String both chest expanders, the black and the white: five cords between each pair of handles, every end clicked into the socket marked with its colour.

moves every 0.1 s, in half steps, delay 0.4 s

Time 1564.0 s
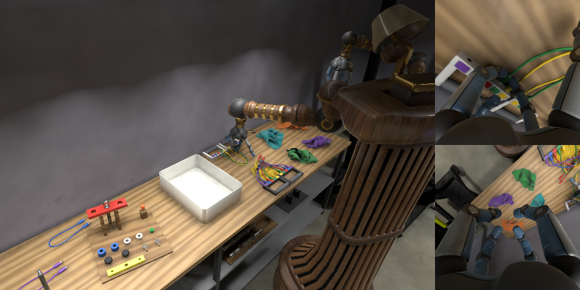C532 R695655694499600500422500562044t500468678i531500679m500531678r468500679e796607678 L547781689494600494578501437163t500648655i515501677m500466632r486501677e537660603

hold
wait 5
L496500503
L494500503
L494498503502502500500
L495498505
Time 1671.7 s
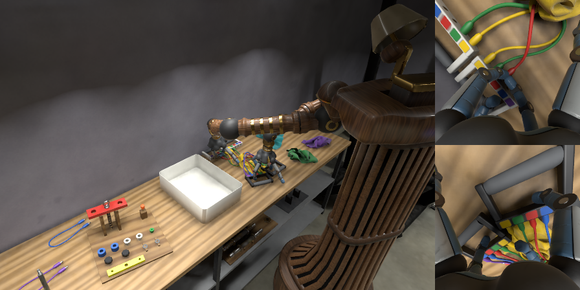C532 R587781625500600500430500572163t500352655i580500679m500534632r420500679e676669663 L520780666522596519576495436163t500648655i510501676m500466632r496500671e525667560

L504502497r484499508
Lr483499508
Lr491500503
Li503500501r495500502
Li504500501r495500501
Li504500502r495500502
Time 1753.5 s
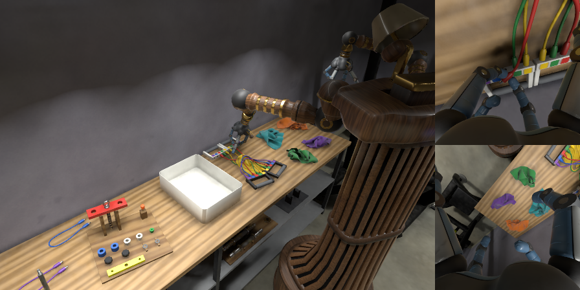C532 R694654693500600500431500572163t500352655i580500679m500535632r420500679e796605678 L546775698475597506479500402163t500648655i513500677m500466632r485501678e539650609

L502506500501500504500
L502508498501500504500
L502510498501500504500
L502512498501500504500
hold
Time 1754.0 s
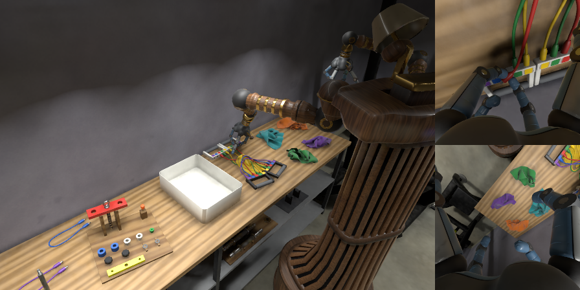C532 R695654693500600500431500572163t500352655i580500679m500535632r420500679e796605678 L546776699472596507476500403163t500648655i513500677m500466632r484501678e540650610

hold
hold
L502502498
L502496498i495500498
L500492498e503492504
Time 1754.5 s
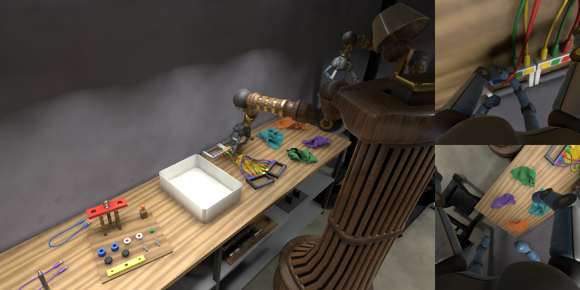C532 R695654693499600500431500572163t500352655i580500679m500535632r420500679e796605678 L546777699469595507477499403163t500648655i511501675m500466632r482501679e541651612

L500488498
L502490498
hold
hold
hold
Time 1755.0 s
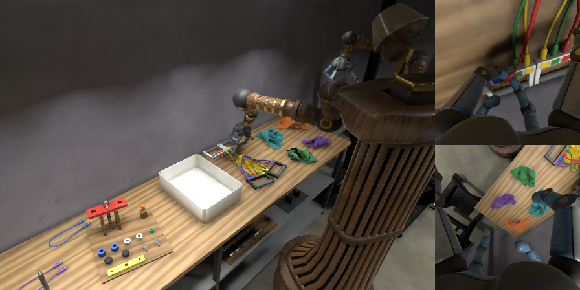C532 R694655693500600500431500572163t500352655i580500679m500535632r420500679e796605678 L546776699469595507476499403163t500648655i512500676m500466632r483501679e541649612

hold
hold
L502496498
hold
hold
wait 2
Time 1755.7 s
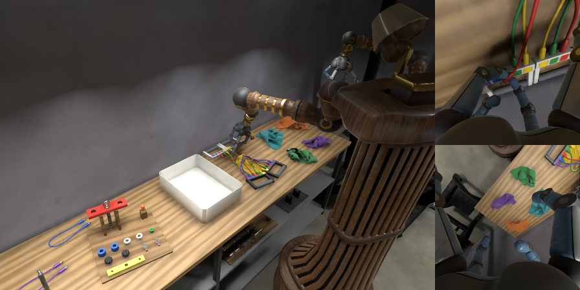C532 R694654693500600500431500572163t500352655i580500679m500535632r420500679e796605678 L547775699469595507477499403163t500648655i512500676m500466632r483501679e541648612

L502502498500502502500
L504506497501504504500
L504506499501502504500
L504504499501502504500
L502504498501500506500
L502506498501500506500
L502510498501500504500
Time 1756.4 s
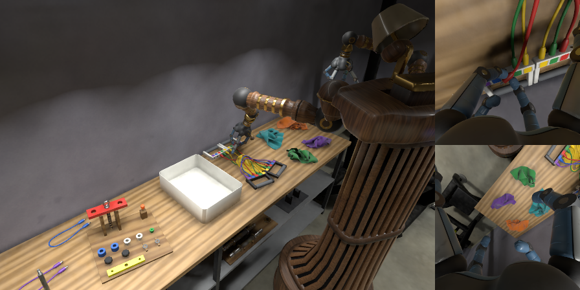C532 R694654693500600500431500572163t500352655i580500679m500535632r420500679e796605678 L547776698468594507475499403163t500648655i512500676m500466632r483501679e541649612

L502512498501500504500
L502512498501500504500i495500498
L501512496501500504500i497500499r512498494
L501512496
L501512496500500502500i496500498
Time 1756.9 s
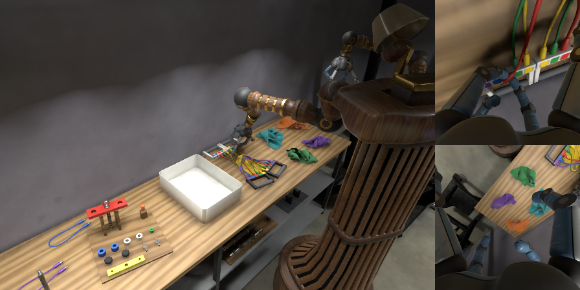C532 R695654693499600500431500572163t500352655i580500679m500535632r420500679e796605678 L547777699464593508475499403163t500648655i511501676m500466632r482502679e542649614

hold
hold
hold
L504504497
L504498497
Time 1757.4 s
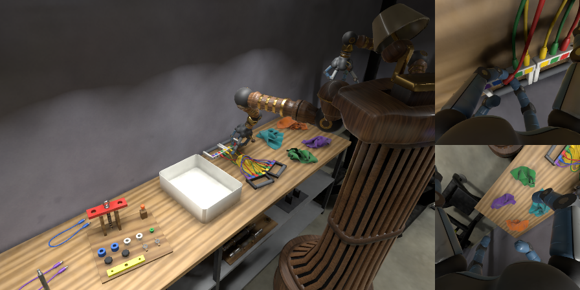C532 R695654693499600500431500572163t500352655i580500679m500535632r420500679e796605678 L547777699460591509475499403163t500648655i511500676m500466632r482501679e543650615

L502492498
L502486498
Li493500496r510499495
Lr508499496
Li491500495
hold
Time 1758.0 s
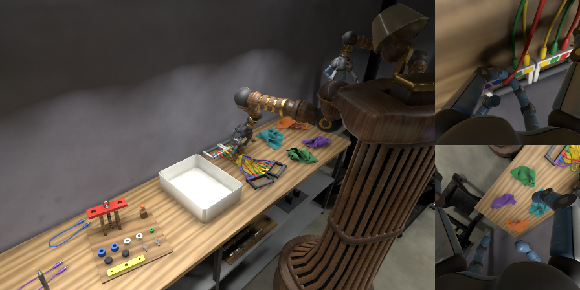C532 R694655693500600500431500572163t500352655i580500679m500535632r420500679e796605678 L547777699460591509475498403163t500648655i513500677m500466632r483501679e543649615

Lr508500496
hold
hold
Li484500490r516499490
hold
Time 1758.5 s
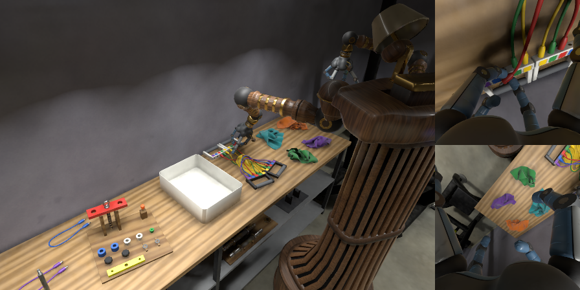C532 R695654693500600500431500572163t500352655i580500679m500535632r420500679e796605678 L547776698460591509475498403163t500648655i514500677m500466632r484500679e543649614

hold
hold
hold
hold
hold
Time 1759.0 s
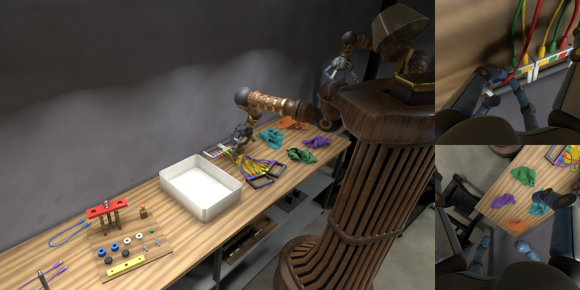C532 R694654693500600500431500572163t500352655i580500679m500535632r420500679e796605678 L547776698460591509475498403163t500648655i513500677m500466632r484500678e543649614

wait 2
L503496495502490498500
L505496493501480494500e505506505
L509498491501472492500
L511496492503468492500
L511496490503466492500
L508496489503464492500
L511498490504464489500e502516502
L511498490502464490500e502512500
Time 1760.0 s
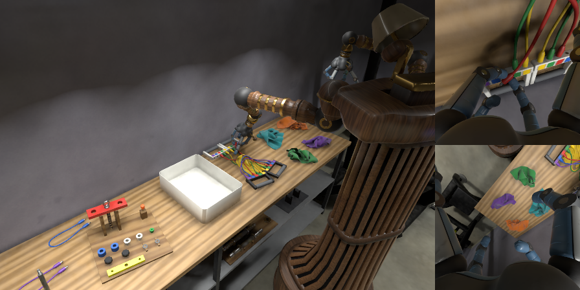C532 R694654693500600500431500572163t500352655i580500679m500535632r420500679e796605678 L548776697463593504488500401163t500648655i513500677m500466632r484500678e543649614

L511496490503464492500e502516500
L510496488503464492500e499518496
L510496488502464490500e499516496
L511498490502466490500
L508498489505466491500
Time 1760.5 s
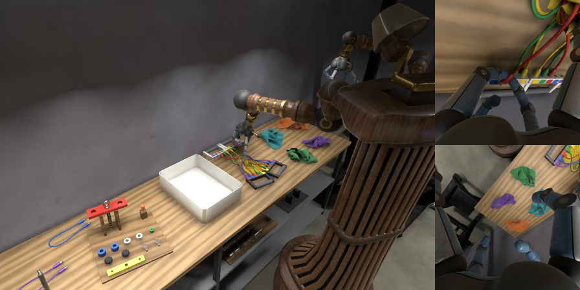C532 R694654693500600500431500572163t500352655i580500679m500535632r420500679e796605678 L551775695472596496523502403163t500648655i513500677m500466632r484500678e542653613

L508500489505466491500
L509508491503472492500
L507522493501480494500
L503524495
L502520498500498500500e510514511
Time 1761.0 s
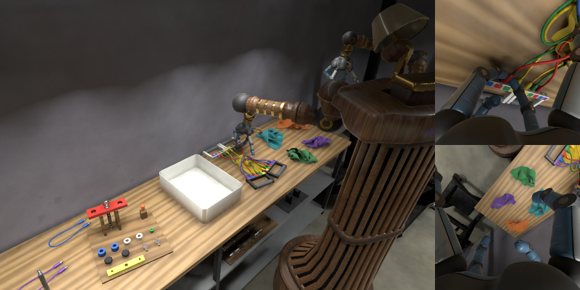C532 R695654693500600500431500572163t500352655i580500679m500535632r420500679e796605678 L554775692483598491555502416163t500648655i513500677m500466632r484500678e540656610

L502512498
hold
hold
hold
hold
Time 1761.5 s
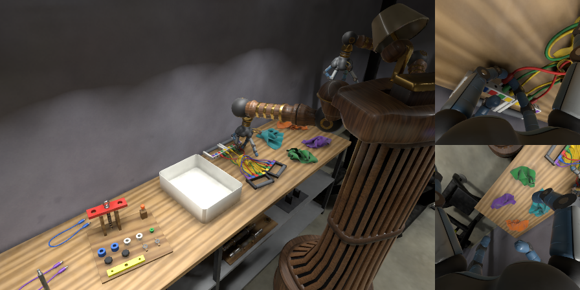C532 R694655693500600500431500572163t500352655i580500679m500535632r420500679e796605678 L555781691489599489567500426163t500648655i513500677m500466632r484500678e541661609

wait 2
L500500502497494505500
L497500505493490509500
L495502509492488511500
L494502511490486514500
L495502509493490509500
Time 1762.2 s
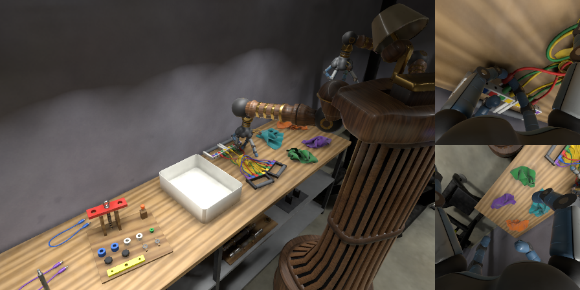C532 R694654693500600500431500572163t500352655i580500679m500535632r420500679e796605678 L555781691488599489568500427163t500648655i513500677m500466632r484500678e541661608

L495500507
hold
hold
L500498498
hold
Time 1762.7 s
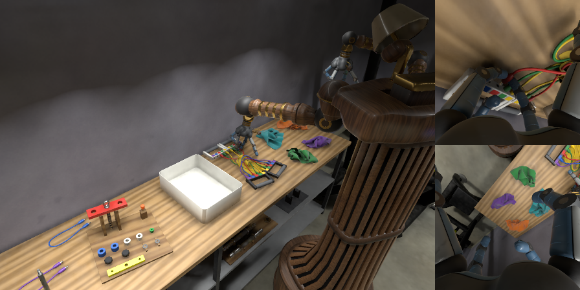C532 R695655693500600500431500572163t500352655i580500679m500535632r420500679e796605678 L553782693481596480575501434163t500648655i513500676m500466632r484500678e547663617

hold
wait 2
L509496495500502500500
L515494492500504498500
L513492494503516495500
L510494497505528491500e488494486
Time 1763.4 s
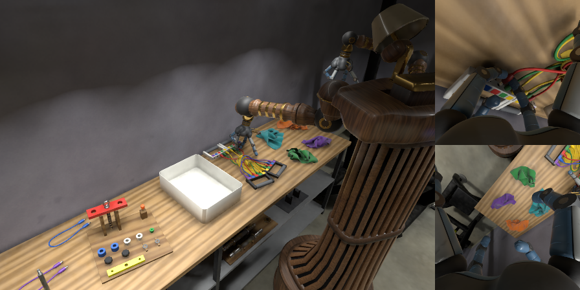C532 R695654693500600500431500572163t500352655i580500679m500535632r420500679e796605678 L552782694481596481575501434163t500648655i513500676m500466632r484500678e547663617

L505496495504532487500e488494486
L505496495506532487500
L506496497506532487500
L506498497506532487500
L506498497506532487500
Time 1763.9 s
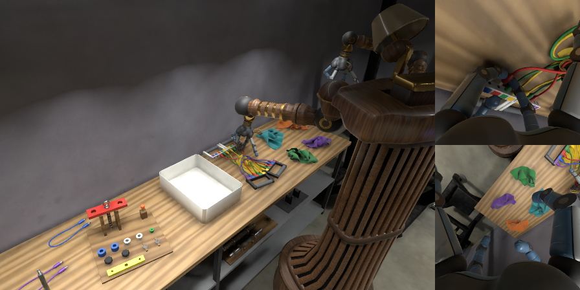C532 R695655693499600500431500572163t500352655i580500679m500535632r420500679e796605678 L555781693483597485566500425163t500648655i513500676m500466632r484500678e545662614

L506498497506532487500
L506498497506532489500e489502479
L504498497506532489500
L502500498505522491500
L504504497503512495500
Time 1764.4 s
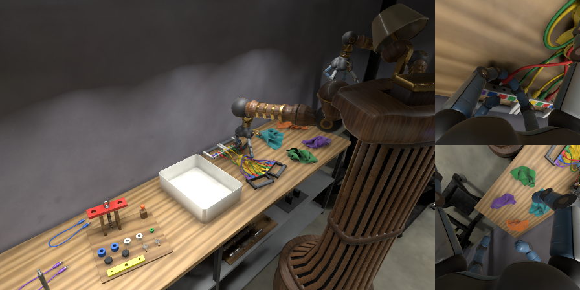C532 R694654693500600500431500572163t500352655i580500679m500535632r420500679e796605678 L557781693491599494539498408163t500648655i513500676m500466632r484500678e540662607

hold
hold
hold
hold
hold
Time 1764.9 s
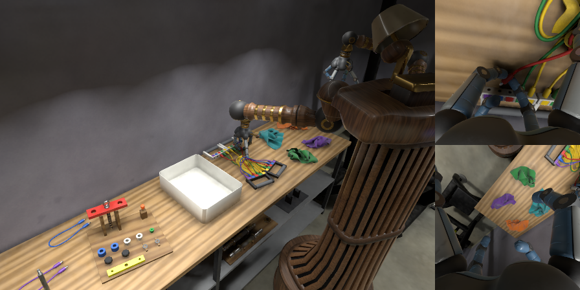C532 R694654693500600500431500572163t500352655i580500679m500535632r420500679e796605678 L558782693499600500516500401163t500648655i513500676m500466632r484500678e537663602

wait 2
Li508500500r496500500
Lr493500500
Li508500500r492500500
Li508500500r495500501
Li504500501r500500501
Li500500502r503500501
Li496500501
